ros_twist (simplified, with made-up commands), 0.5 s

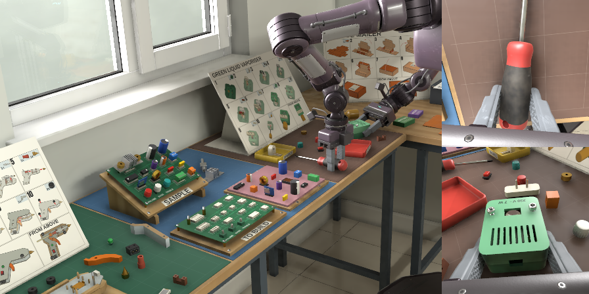R 454 -67 758, 20 87 -45, 97 -23 0, 66. L 304 226 759, 1 0 -100, 4 -100 0, 33. Base. Camera -827 1508 1478, 75 -56 -36, -62 -78 -6

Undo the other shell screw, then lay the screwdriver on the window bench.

right_twist: {linear: {x: -0.001, y: 0.000, z: 0.000}, angular: {x: 0.00, y: 0.00, z: 0.00}}
right_gripper: {position: 0.056}
left_twist: {linear: {x: -0.002, y: -0.001, z: -0.008}, angular: {x: 0.00, y: 0.00, z: 0.00}}
left_gripper: {position: 0.043}
cmd_vel: {linear: {x: 0.000, y: 0.000}, angular: {z: 0.000}}
